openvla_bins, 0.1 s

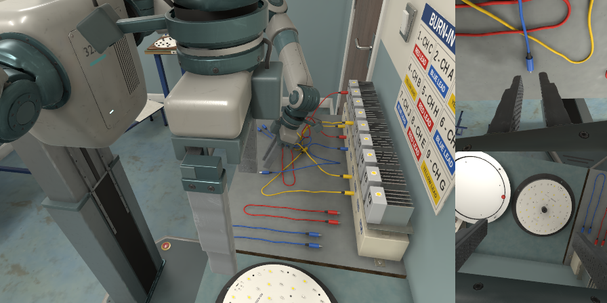R 11 59 321, 9 78 62, 21 -63 75, 128. L 135 33 1001, -34 72 61, -5 63 -78, 25. Base. Camera 720, -9 -78 -62

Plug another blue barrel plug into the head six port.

128 128 128 128 128 128 255 128 128 128 128 128 128 50 128 128 128
